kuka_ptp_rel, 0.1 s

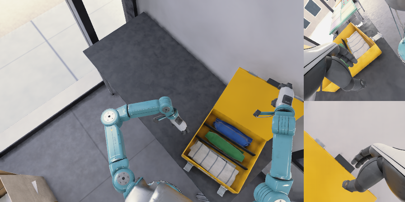R joints 118 8 -67 43 53 -62 28, 755 -98 487, 48 6 -88, 87 11 48, 49, tips 15 15 124, 21 79 125, 4 79 125. L joints 89 57 -77 104 112 -69 -48, 465 196 163, 1 0 -100, 0 100 0, 50, tips 15 -14 124, 21 -79 125, 4 -79 125. Torso joints 265. Base. Camera 151 88 1339, 29 26 -92, 59 -80 -4

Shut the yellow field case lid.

R: PTP_REL {A1 -0.03, A2 0.22, A3 0.00, A4 0.40, A5 -0.03, A6 -0.12, A7 0.16}
R: GRIP(49.4)
L: PTP_REL {A1 0.04, A2 0.02, A3 0.00, A4 0.15, A5 -0.05, A6 0.03, A7 0.14}
L: GRIP(49.5)
SET_base({forward 19.2, left 4.4, turn_left -0.06})
